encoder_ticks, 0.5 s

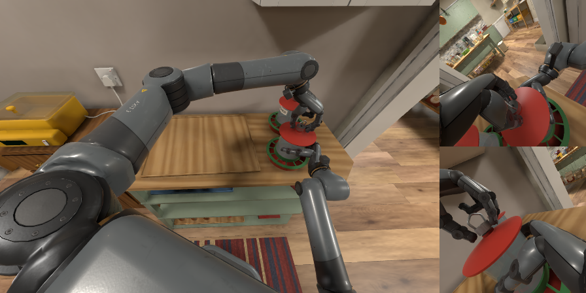R joints 2 12 -21 108 9 -28 84, 625 -73 852, 46 85 -26, 88 -48 0, 96, tips 17 -14 121, 29 107 123, 6 101 125, -17 100 122. L joints 85 36 -68 78 105 -61 -24, 623 -67 943, -1 0 -100, -17 99 0, 35, tips 16 -21 124, 26 -72 124, 6 -72 125, -13 -40 66. Torso joints 556. Base. Head 25 49. Camera 120 33 1312, 59 27 -76, 42 -91 0
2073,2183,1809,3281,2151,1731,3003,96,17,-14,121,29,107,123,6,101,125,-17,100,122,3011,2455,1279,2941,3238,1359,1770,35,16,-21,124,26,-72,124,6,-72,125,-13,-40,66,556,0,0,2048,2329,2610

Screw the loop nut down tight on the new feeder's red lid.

2072,2185,1807,3272,2150,1742,3005,87,13,-1,123,28,88,128,6,96,124,-17,95,123,3061,2512,1127,3156,2798,1389,2681,34,17,-21,124,26,-72,124,6,-71,124,-13,-40,66,558,0,0,2048,2328,2610
